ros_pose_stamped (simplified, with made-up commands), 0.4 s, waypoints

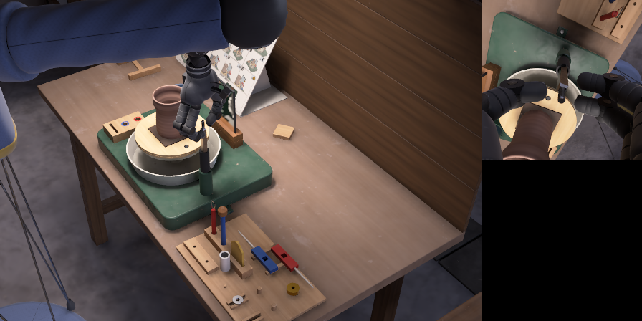R 603 -220 1026, 2 0 -100, -93 -36 -2, 32, tips 0 -28 159, 15 26 160, -15 26 160. Base. Camera -58 -1430 2106, 41 64 -65, 84 -54 0
pose: {position: {x: 0.6028, y: -0.2204, z: 1.0260}, orientation: {x: -0.823, y: 0.567, z: -0.009, w: 0.009}}
gripper: {position: 0.0318}
thumb: {thumb_x: 0.0000, thumb_y: -0.0281, thumb_z: 0.1587}
index: {index_x: 0.0152, index_y: 0.0262, index_z: 0.1597}
middle: {middle_x: -0.0152, middle_y: 0.0263, middle_z: 0.1600}
base: {forward: 0.0000, left: 0.0000, turn_left: 0.000}

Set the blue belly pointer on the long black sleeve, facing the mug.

pose: {position: {x: 0.6039, y: -0.2417, z: 1.0635}, orientation: {x: -0.778, y: 0.628, z: -0.008, w: 0.005}}
gripper: {position: 0.0943}
thumb: {thumb_x: 0.0000, thumb_y: -0.0612, thumb_z: 0.1766}
index: {index_x: 0.0152, index_y: 0.0577, index_z: 0.1775}
middle: {middle_x: -0.0152, middle_y: 0.0581, middle_z: 0.1778}
base: {forward: 0.0000, left: -0.0004, turn_left: 0.000}
